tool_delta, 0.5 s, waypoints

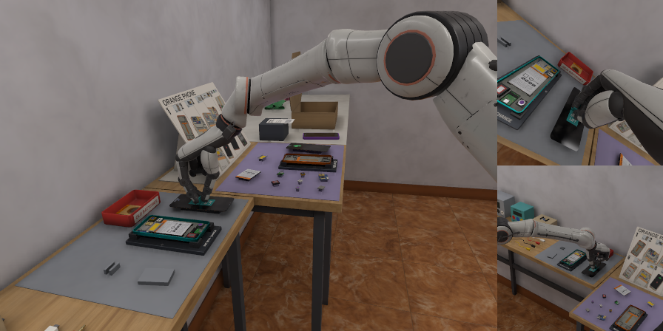R -145 371 783, -2 100 2, -97 -2 26, 0, tips 22 57 176, 33 76 177, 9 76 177, -14 57 90, -30 55 81. Camera 409, -2 35 94, 100 5 0

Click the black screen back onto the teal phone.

R502501484500500500500t503525489i498488496m499488494r500501492l500502494
